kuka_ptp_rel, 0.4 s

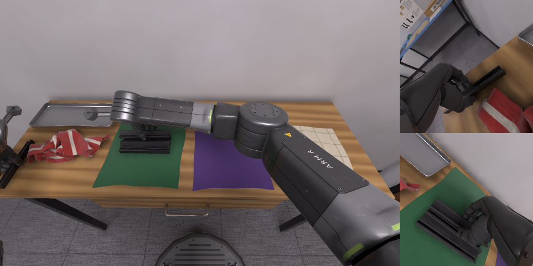R joints 76 -14 -88 66 42 -81 78, 478 201 874, -9 1 -100, 99 10 -9, 19, tips 15 29 124, 22 64 125, 4 63 125, -13 62 122, -27 61 109. L joints 12 42 17 89 3 -97 65, 378 637 835, 0 0 -100, -4 -100 0, 19, tips 15 -28 124, 21 -63 125, 4 -62 125, -12 -60 121, -28 -59 109. Torso joints 294. Base. Head 0 50. Camera 88 4 1377, 61 0 -79, 0 -100 0

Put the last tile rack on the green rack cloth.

R: PTP_REL {A1 -0.47, A2 -0.08, A3 -0.25, A4 -0.40, A5 -0.36, A6 0.46, A7 0.01}
R: GRIP(4.0)
R: SET_ring({ring_x -0.1, ring_y -1.1, ring_z -1.3})
L: GRIP(4.5)
